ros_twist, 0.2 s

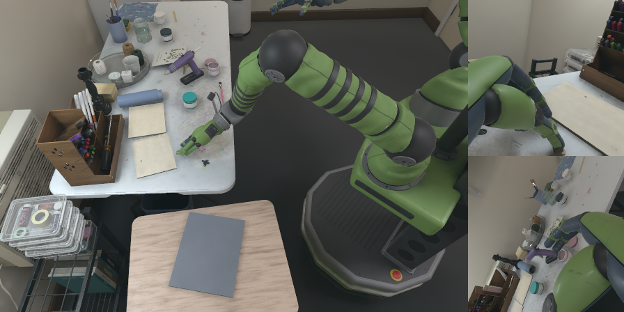R 641 -24 1014, 5 99 -14, 95 -9 -28, 118, tips 15 -28 141, 23 110 144, 6 110 144. L 623 544 761, 56 47 -68, 44 -86 -24, 14, tips 17 -20 147, 15 -64 144, 6 -35 81. Camera 44 892 1569, 42 -44 -80, -73 -68 -1

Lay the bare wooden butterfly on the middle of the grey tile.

right_twist: {linear: {x: 0.000, y: 0.000, z: 0.000}, angular: {x: 0.00, y: 0.00, z: 0.00}}
right_gripper: {position: 0.118}
right_thumb: {thumb_x: 0.000, thumb_y: 0.000, thumb_z: 0.000}
right_index: {index_x: 0.000, index_y: 0.000, index_z: 0.000}
right_middle: {middle_x: 0.000, middle_y: 0.000, middle_z: 0.000}
left_twist: {linear: {x: -0.037, y: -0.090, z: -0.004}, angular: {x: 0.00, y: 0.00, z: 0.00}}
left_gripper: {position: 0.016}
left_thumb: {thumb_x: -0.005, thumb_y: 0.008, thumb_z: 0.000}
left_index: {index_x: 0.000, index_y: 0.000, index_z: 0.000}
left_middle: {middle_x: 0.000, middle_y: 0.000, middle_z: 0.000}
